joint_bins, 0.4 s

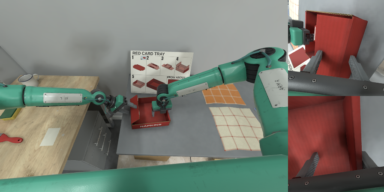R joints 90 30 -124 106 -101 59 -103, 504 -140 876, 0 -3 -100, 4 -100 3, 84. L joints 84 42 -115 109 -71 21 -134, 507 45 944, 3 -73 -68, -2 68 -74, 64. Torso joints 736. Base. Head -4 50. Camera 130 -4 1522, 64 -5 -77, -8 -100 0

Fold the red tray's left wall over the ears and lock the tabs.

129 128 128 129 129 129 128 197 162 96 95 128 85 140 203 135 125 128 128 128 128 128
